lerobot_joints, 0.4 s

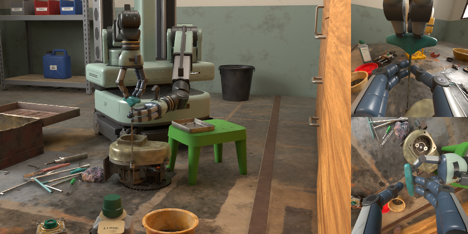R joints 18 97 197 0 -97 -121, 635 -357 356, 0 0 -100, -24 97 0, 24, tips 0 -21 145, 12 20 147, -12 19 147. L joints -31 69 201 106 -41 -26, 631 -353 276, 34 -93 -11, -94 -34 0, 1, tips 0 10 145, 12 -8 146, -12 -8 147. Torso joints 18. Camera 1989 -900 585, -87 45 -21, 46 89 0
{"right_j1.pos": 17.8, "right_j2.pos": 96.9, "right_j3.pos": 197.3, "right_j4.pos": 0.1, "right_j5.pos": -96.7, "right_j6.pos": -121.5, "right_grip.pos": 19, "right_thumb_x.pos": 0.0, "right_thumb_y.pos": -21.2, "right_thumb_z.pos": 145.3, "right_index_x.pos": 11.5, "right_index_y.pos": 19.7, "right_index_z.pos": 146.7, "right_middle_x.pos": -11.5, "right_middle_y.pos": 19.4, "right_middle_z.pos": 146.8, "left_j1.pos": -30.6, "left_j2.pos": 68.8, "left_j3.pos": 200.6, "left_j4.pos": 105.9, "left_j5.pos": -41.0, "left_j6.pos": -25.7, "left_grip.pos": 0, "left_thumb_x.pos": 0.0, "left_thumb_y.pos": 9.6, "left_thumb_z.pos": 145.2, "left_index_x.pos": 11.5, "left_index_y.pos": -8.0, "left_index_z.pos": 146.1, "left_middle_x.pos": -11.5, "left_middle_y.pos": -8.2, "left_middle_z.pos": 146.9, "t1.pos": 17.6}

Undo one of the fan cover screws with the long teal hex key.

{"right_j1.pos": 17.8, "right_j2.pos": 97.8, "right_j3.pos": 198.3, "right_j4.pos": 0.0, "right_j5.pos": -97.6, "right_j6.pos": -71.7, "right_grip.pos": 21, "right_thumb_x.pos": 0.0, "right_thumb_y.pos": -22.0, "right_thumb_z.pos": 145.4, "right_index_x.pos": 11.5, "right_index_y.pos": 21.4, "right_index_z.pos": 146.8, "right_middle_x.pos": -11.5, "right_middle_y.pos": 21.1, "right_middle_z.pos": 146.8, "left_j1.pos": -30.6, "left_j2.pos": 68.8, "left_j3.pos": 200.6, "left_j4.pos": 105.9, "left_j5.pos": -41.0, "left_j6.pos": -25.7, "left_grip.pos": 0, "left_thumb_x.pos": 0.0, "left_thumb_y.pos": 5.0, "left_thumb_z.pos": 143.3, "left_index_x.pos": 11.5, "left_index_y.pos": -4.3, "left_index_z.pos": 144.6, "left_middle_x.pos": -11.5, "left_middle_y.pos": -3.3, "left_middle_z.pos": 144.9, "t1.pos": 17.5}
